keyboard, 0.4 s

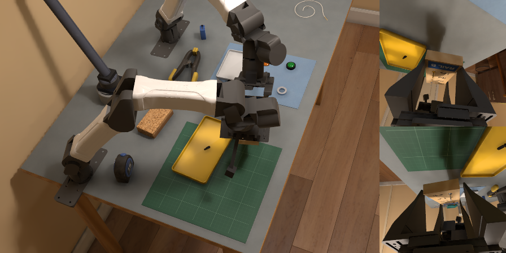R 25 993 693, 17 81 56, -97 4 23, 75. L 51 995 820, -9 88 -47, 98 0 -19, 59. Camera 1071, -11 80 60, 99 13 0

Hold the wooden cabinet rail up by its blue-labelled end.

R> a24 f4 s28 k6 e8 j5 L> d1 r2 w33 i2 q1 j2 x10
